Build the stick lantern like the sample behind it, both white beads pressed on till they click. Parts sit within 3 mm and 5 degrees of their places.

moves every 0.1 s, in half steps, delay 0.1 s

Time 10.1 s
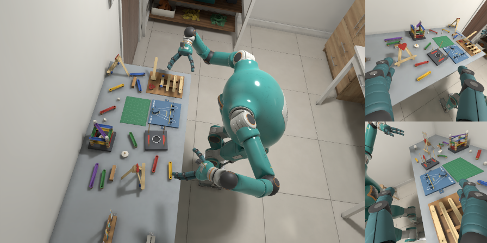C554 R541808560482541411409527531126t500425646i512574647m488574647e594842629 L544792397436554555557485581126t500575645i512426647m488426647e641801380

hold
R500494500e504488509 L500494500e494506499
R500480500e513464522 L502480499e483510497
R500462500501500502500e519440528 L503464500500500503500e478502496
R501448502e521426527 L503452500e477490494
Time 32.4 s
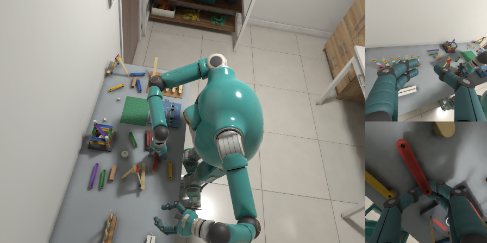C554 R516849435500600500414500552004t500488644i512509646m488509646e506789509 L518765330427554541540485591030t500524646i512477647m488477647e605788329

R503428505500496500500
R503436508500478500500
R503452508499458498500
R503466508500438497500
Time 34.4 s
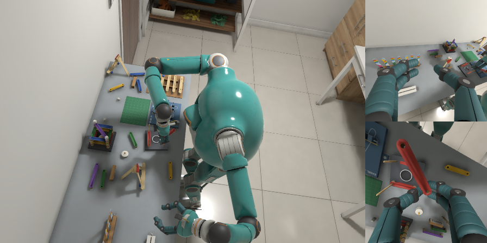C554 R519820445505600500554498416004t500488644i512509646m488509646e500767518 L518765330427554541540485591030t500524646i512477647m488477647e605788329

R504486517497418500500
R504494517496422498500
R504506517498430497500
R502514510499452498500
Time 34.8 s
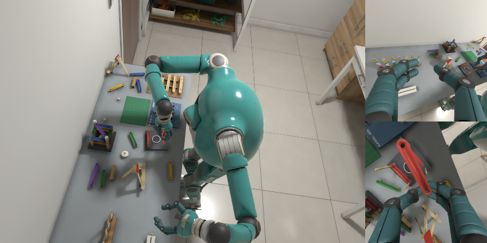C554 R520819448506600501591495459004t500488644i512509646m488509646e500767521 L518765330427554541540485591030t500524646i512477647m488477647e605788329

R501516504500474500500
R500510500500488500500
hold
R500500500
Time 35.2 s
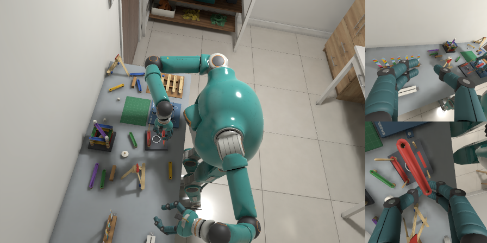C554 R520821449506600501595495470004t500488644i512509646m488509646e500768521 L518765330427554541540485591030t500524646i512477647m488477647e605788329

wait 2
R501502502
R505502504498500501500
R506504505
R505504507
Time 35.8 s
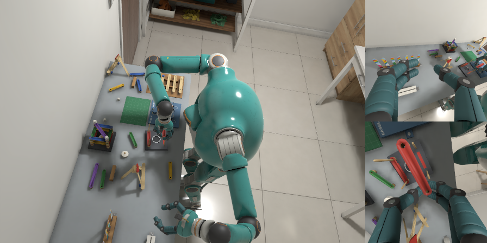C554 R521821450505600500595495470004t500488644i512509646m488509646e500768522 L518765330427554541540485591030t500524646i512477647m488477647e605788329

R505504507499500498500
R506504505
R506506505
R506506505
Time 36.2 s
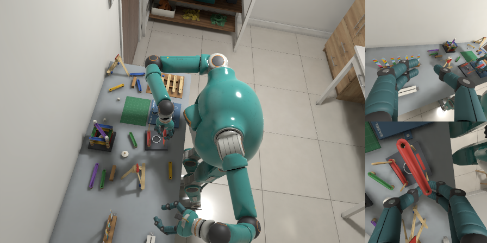C554 R522822451506600500595494470004t500488644i512509646m488509646e500769524 L518765330427554541540485591030t500524646i512477647m488477647e605788329

R506504505497498500500
R505504507
R505504507
R502506503
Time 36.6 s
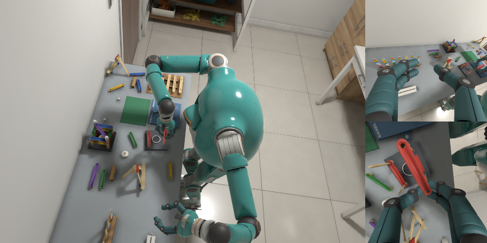C554 R523823452506600498596494471004t500488644i512509646m488509646e500770525 L518765331427554541540485591030t500524646i512477647m488477647e605788329

R501508502
R500510500
R500510500
R500510500
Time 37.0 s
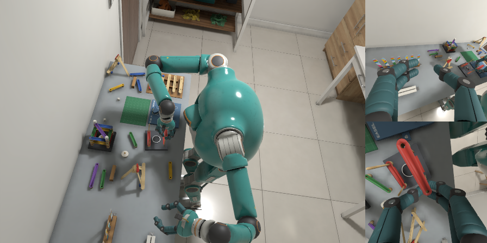C554 R524825452506600499596494471004t500488644i512509646m488509646e500771525 L518765330427554541540485591030t500524646i512477647m488477647e605788329

R500512500
R500512500
R500510500
R500510500
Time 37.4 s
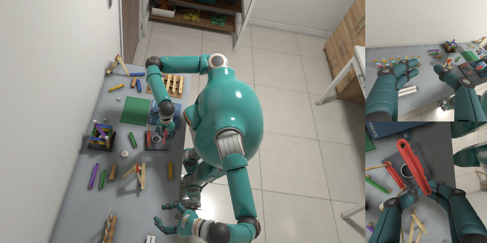C554 R524828452506600499596494471004t500488644i512509646m488509646e500773526 L518765330427554541540485591030t500524646i512477647m488477647e605788329

R500510500
R500510500
R500512500
R500512500
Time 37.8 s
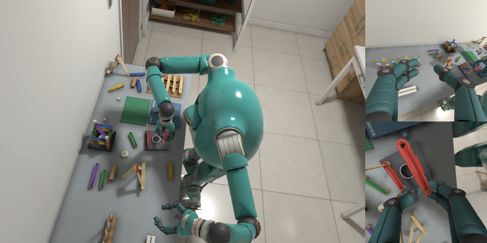C554 R524830452506600498596494471004t500488644i512509646m488509646e500774526 L518765330427554541540485591030t500524646i512477647m488477647e605788329

R500512500
R500510500
R500508500
hold
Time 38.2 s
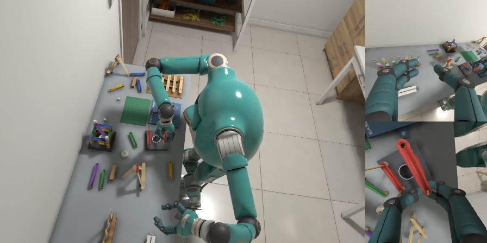C554 R524832452506600499596494471004t500488644i512509646m488509646e501776526 L518765330427554541540485591030t500524646i512477647m488477647e605788329

hold
hold
R500504500
R500512500
R501522502
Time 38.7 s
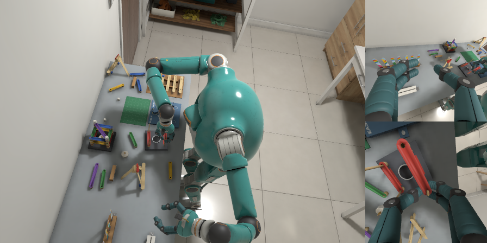C554 R524833452506600498596494471004t500488644i512509646m488509646e501776526 L518765330427554541540485591030t500524646i512477647m488477647e605788329

R501532502
R498538501
R498540501
R500540500
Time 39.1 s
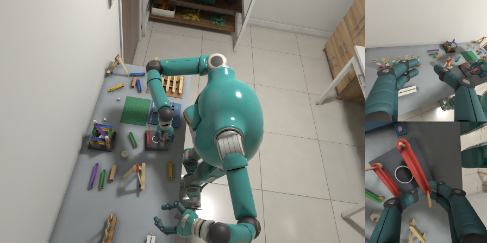C554 R524841452506600498596494471004t500488644i512509646m488509646e502781526 L518765330427554541540485591030t500524646i512477647m488477647e605788329

R500540500
R498534501
R500526503
R500516503
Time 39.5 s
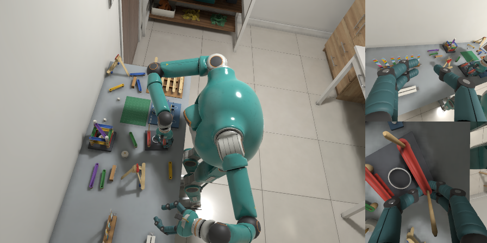C554 R524848452506600498596493471004t500488644i512509646m488509646e503785527 L518765330427554541540485591030t500524646i512477647m488477647e605788329

R498510501
R498506501
Rt500522488i500479489m500480490
hold
R498504501502500499500
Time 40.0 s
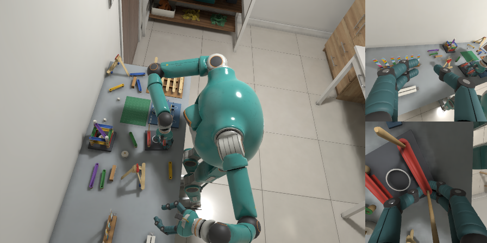C554 R524849452506600498596494471003t500489644i512509646m488509646e503785527 L518765330427555541540485591030t500524646i512477647m488477647e605788329

hold
hold
Rt500517492i500484493m500485493
R498502501t500506498i500494498m500495498
Rt500499500i500501500m500501500
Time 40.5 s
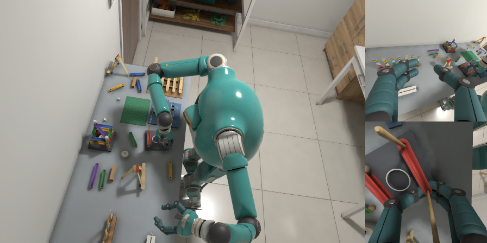C554 R524849452507600499596493471004t500489644i512510646m488509646e503785526 L518765330427554541540485591030t500524646i512477647m488477647e605788329

R500500500t500498500i500502500m500502500
Rt500497500i500502500m500502500
R500496500t500496500i500503500m500503500
R500486500t500485501i500514500m500515500
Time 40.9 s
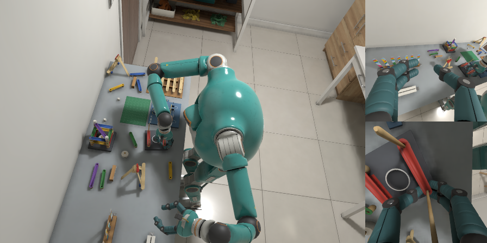C554 R524849452507600499596493471010t500486644i512513647m488512646e503785526 L518765330427554541540485591030t500524646i512477647m488477647e605788329

R500468500t500477501i500522500m500523500
R500434500t500484501i500518500m500518500
R499406498
R494400495t500498500
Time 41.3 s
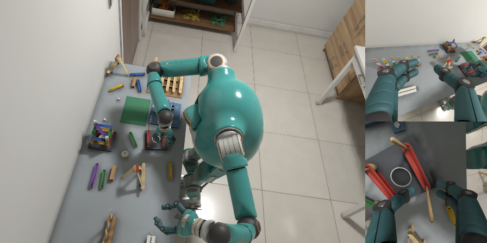C554 R524838452506600499596494471049t500466645i512532647m488532647e501778526 L518765330427554541540485591030t500524646i512477647m488477647e605788329

R483412493498504501500e492440496
R456442487495516506500
R429474479489530512500
R407504472484546519500
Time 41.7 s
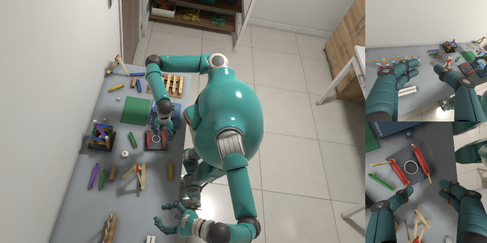C554 R517823450503600496593496464052t500465645i512534647m488534647e500769526 L518765330427554541540485591030t500524646i512477647m488477647e605788329

R392520468479560522500
R387530467485570513500
R387530467492572503500
R398526466501562492500
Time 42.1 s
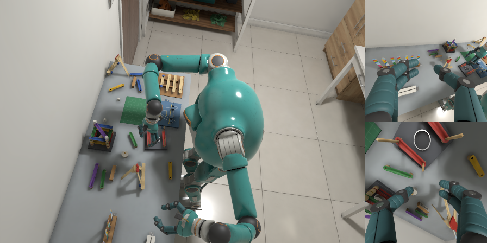C554 R494827443488598487568499427052t500465645i512534647m488534647e500772524 L518765331427555541540485591030t500524646i512477647m488477647e605788329

R411522470510550483500
R427524476512540482500
R444534483511532485500
R465538488508522490500
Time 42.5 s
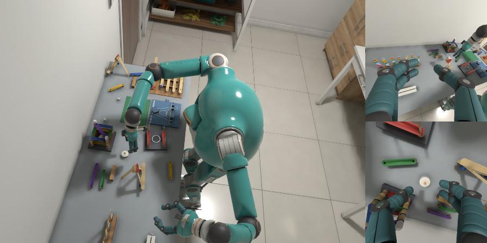C554 R476832437497600497538499407052t500465645i512534647m488534647e502773508 L518765330427555541540485591030t500524646i512477647m488477647e605788329

R484538494504512495500
R497528500
R501514502
R500502500500500503500
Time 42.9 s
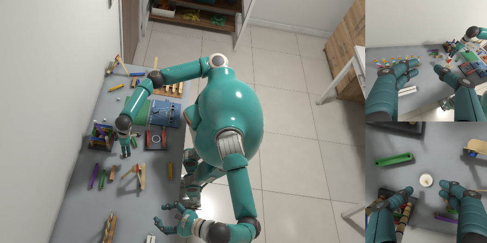C554 R473839435501600500530500405052t500465645i512534647m488534647e504776504 L518765330427555541540485591030t500524646i512477647m488477647e605788329

hold
hold
hold
R498506501t500502500i500498500m500498500
R498514501t500511498i500491499m500491499
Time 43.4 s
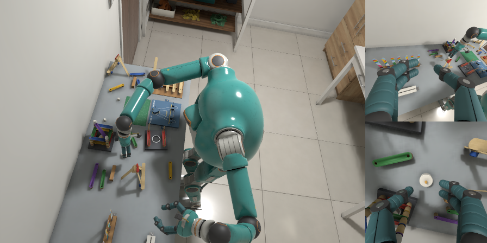C554 R473839435500600500530500405052t500465645i512534647m488534647e504776504 L518765330427554541540485591030t500524646i512477647m488477647e605788329

R498524501t500504499i500496499m500497499
R498530501t500514497i500489498m500489498
R498534501t500496501i500502500m500502500
R498534501m500503501
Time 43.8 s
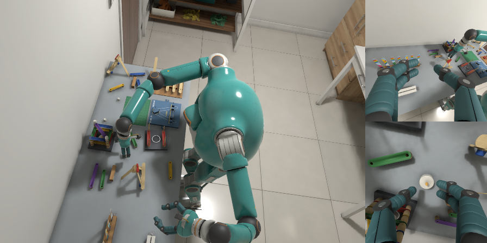C554 R472845436500600500530500405033t500476644i512526645m488526645e504779503 L518765330427554541540485591030t500524646i512477647m488477647e605788329

R498532501
R500528500
R500518500
R500512500
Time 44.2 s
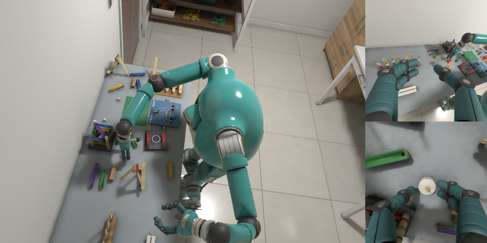C554 R472851436500600500530500405045t500468645i512530646m488530646e505782502 L518765330427554541540485591030t500524646i512477647m488477647e605788329

hold
hold
hold
R501498502t500508500i500493500m500492500
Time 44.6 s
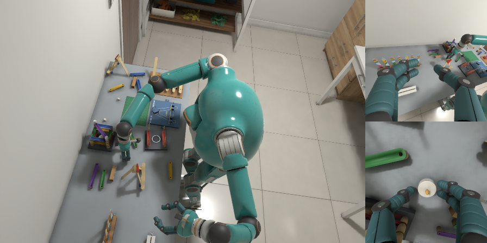C554 R472852436500600500530500405045t500468645i512530646m488530646e506783502 L518765330427554541540485591030t500524646i512477647m488477647e605788329

Rt500501500i500499500m500499500
Rt500505499i500497500m500496499
Rt500505500i500496500m500495500
Rt500504500m500496500
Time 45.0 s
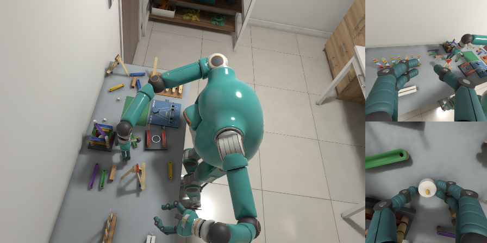C554 R473852436500600500530500405035t500474645i512526646m488525646e505783503 L518765330427554541540485591030t500524646i512477647m488477647e605788329

Rt500504501i500496501m500496501
Rt500499500i500496500m500496500
Rt500502499i500499499m500498499
Rt500505498i500497499m500497499
Rt500506498i500499499m500498499
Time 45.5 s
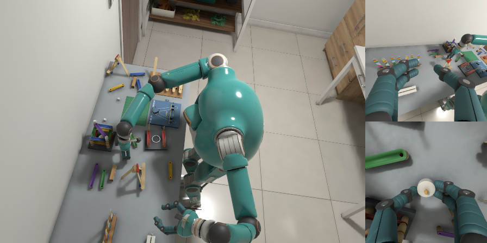C554 R472852436500600500530500405031t500475645i512523646m488522646e505783503 L518765330427555541540485591030t500524646i512477647m488477647e605788329

Rt500506499i500497500
Rm500497499
R500496500i500496499
R500482500m500496499
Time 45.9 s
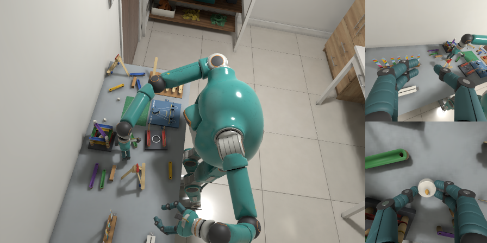C554 R473852436500600500530500405030t500477645i512524647m488523646e505783503 L518765330427554541540485591030t500524646i512477647m488477647e605788329

R503462500
R511430505500502500500e484462523
R522406511497502502500e480450541
R538410522491506509500e480460570
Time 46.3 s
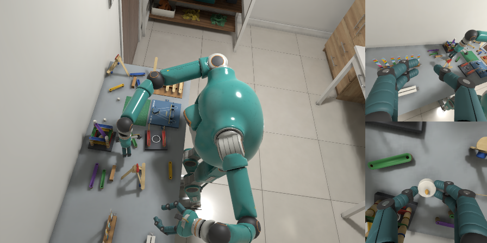C554 R475838437499600499529500404030t500477645i512524646m488523646e502776508 L518765330427554541540485591030t500524646i512477647m488477647e605788329

R553426534488508514500
R569442542488510514500
R587452551490514507500
R600466559497516500500
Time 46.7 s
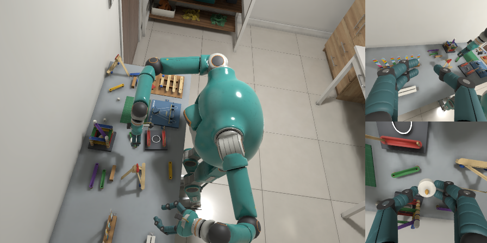C554 R489824446489599491522493403030t500477645i512524646m488523646e500772527 L518765331427554541540485591030t500524646i512477647m488477647e605788329

R605476563506516488500
R597490559512514482500
R579506547512510482500
R555518533510506486500
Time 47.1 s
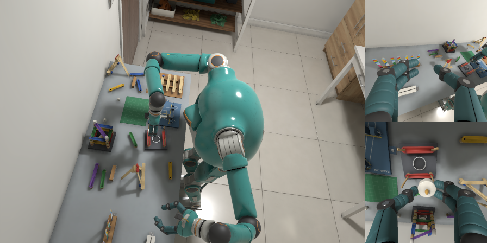C554 R509821459496600497511497401030t500477645i512524646m488522646e501773535 L518765330427554541540485591030t500524646i512477647m488477647e605788329

R529526517506504491500
R511524505504502495500
hold
R502504499
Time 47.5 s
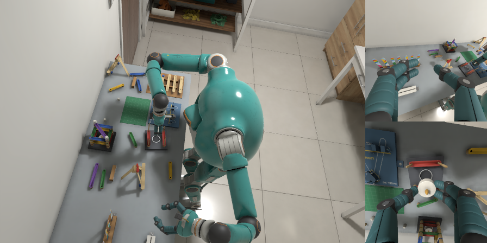C554 R513825462500600500509500400030t500477645i512524646m488522646e502775535 L518765330427554541540485591030t500524646i512477647m488477647e605788329

hold
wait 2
R498506501
R498514501
R500526503
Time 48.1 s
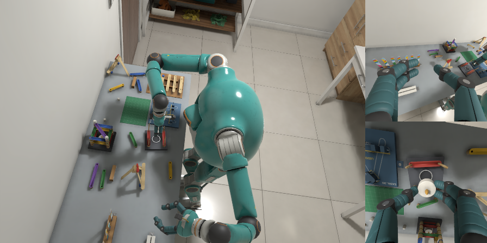C554 R513827462501600500509500400030t500477645i512524646m488522646e502776536 L518765330427554541540485591030t500524646i512477647m488477647e605788329

R500536503
R500548503
R498558501500502503500
R498556501
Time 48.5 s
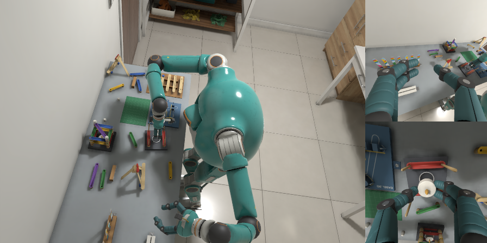C554 R513837462500600500509500400030t500477645i512524646m488522646e503782537 L518765330427555541540485591030t500524646i512477647m488477647e605788329

R498548501500500500500
R500538500
R501530502
R500520500
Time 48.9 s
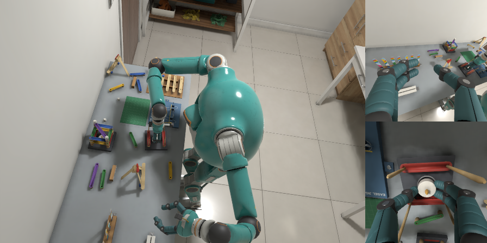C554 R512846462500600500509500400030t500477645i512524646m488522646e505787537 L518765330427554541540485591030t500524646i512477647m488477647e605788329

R500512500
hold
hold
R500504500
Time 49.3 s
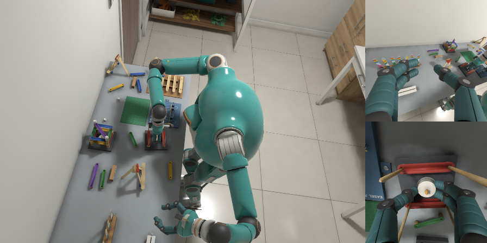C554 R513847462500600500509500400030t500476645i512523646m488522646e505787537 L518765330427554541540485591030t500524646i512477647m488477647e605788329

R500506500
R500508500
hold
hold
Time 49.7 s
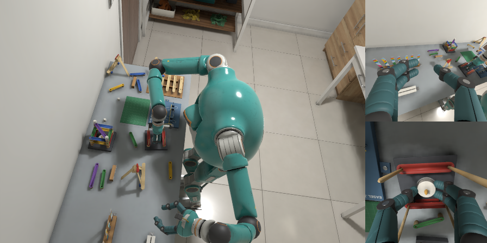C554 R513847462500600499509499400029t500476645i512523646m488521646e505788537 L518765330427554541540485591030t500524646i512477647m488477647e605788329

Ri500498500m500499500
hold
R500500500500500500500
hold
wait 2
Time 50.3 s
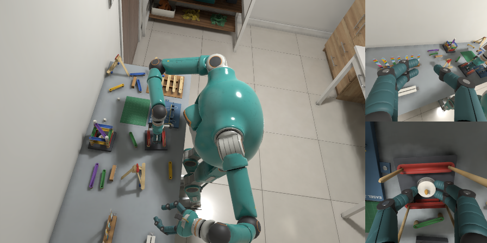C554 R513847462500600499509499400030t500476645i512523646m488522646e505788537 L518765330427554541540485591030t500524646i512477647m488477647e605788329

R500500500500500500500
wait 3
Rt500504499i500498500m500498500
Rt500501500i500499500m500499500
Rt500499500i500501500m500501500
Rt500498500i500502500m500502500
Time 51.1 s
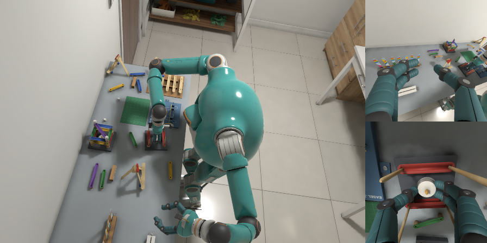C554 R513847462500600499509499400031t500476646i512524646m488523646e505788537 L518765330427554541540485591030t500524646i512477647m488477647e605788329

Rt500497500i500504500m500504500
Rt500495500i500505500m500505500
Rt500495500m500507500
Rt500496500i500503500
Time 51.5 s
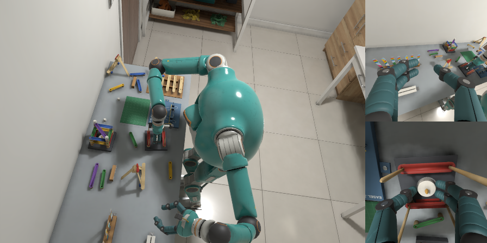C554 R513847462500600499509499400039t500471646i512528646m488527646e505788537 L518765330427554541540485591030t500524646i512477647m488477647e605788329

Rm500502500
hold
hold
hold
R500488500503500500500t500505499i500495500m500496500
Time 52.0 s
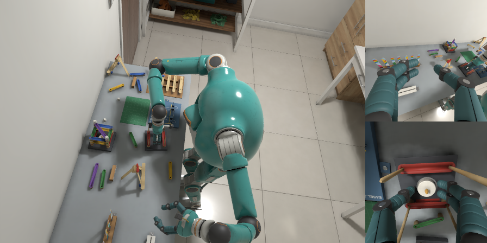C554 R513847462500600499509499400045t500469646i512530646m488530646e505788537 L518765330427554541540485591030t500524646i512477647m488477647e605788329

R500468500t500505499
R496434505t500505500m500496500
R489408512498500501500t500504500i500496500m500496500
R473400531494498509500t500501500i500499500m500499500
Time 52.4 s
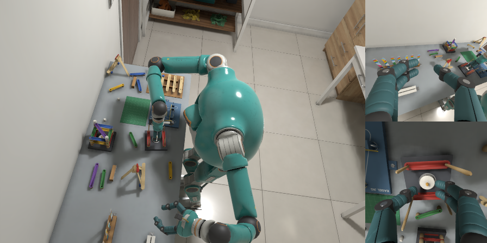C554 R511834463499600499509499400034t500474645i512525646m488525646e503780538 L518765330427554541540485591030t500524646i512477647m488477647e605788329

R458410551489498520500t500504499i500496499m500496499
R441434573484498533500t500501500i500499500m500500501
R430462588482496547500t500503500i500498500m500498500
R424490594486496556500t500499501i500500501m500499501
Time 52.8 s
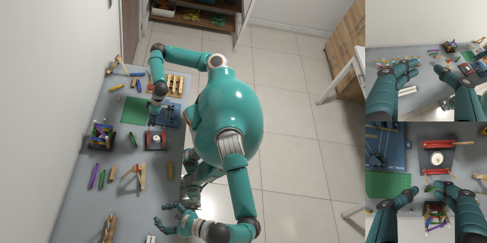C554 R499820477476596488512491401030t500477645i512523646m488524646e508771559 L518765330427554541540485591030t500524646i512477647m488477647e605788329

R423506596491498557500t500502500i500499500m500498500
R423516593503498542500t500499500i500501500m500499500
R421522592512500524500t500499500
R418524592516500513500
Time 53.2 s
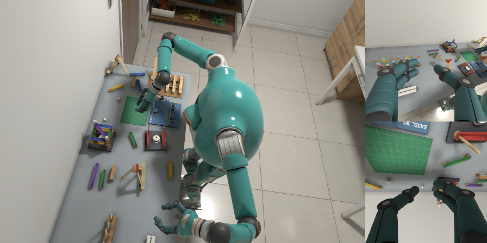C554 R481822497448584487516495401029t500477645i512523646m488522647e522771579 L518765331427554541540485591030t500524646i512477647m488477647e605788329

R419524593517500507500
R419524593516500501500m500501500
R419524591516500491500
R420522588513500474500
